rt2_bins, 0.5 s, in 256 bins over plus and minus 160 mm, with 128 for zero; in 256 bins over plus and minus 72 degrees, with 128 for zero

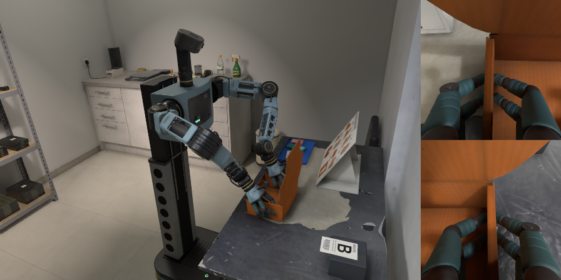R 500 -130 35, 68 -4 -73, -3 -100 3, 4, tips 18 -10 129, 19 10 129, -19 10 129, -19 -10 128. L 497 98 28, 50 3 -87, 2 -100 -2, 3, tips 18 9 126, 19 -10 127, -19 -11 128, -19 9 127. Base. Camera 829 -1134 856, -47 78 -41, 87 48 -7

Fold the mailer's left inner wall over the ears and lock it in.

0 128 128 128 128 128 128 255 128 128 128 128 128 128 128 128 128 128 128 128 130 127 129 126 114 127 255 128 135 132 128 118 137 128 118 138 128 139 137 128 128 128
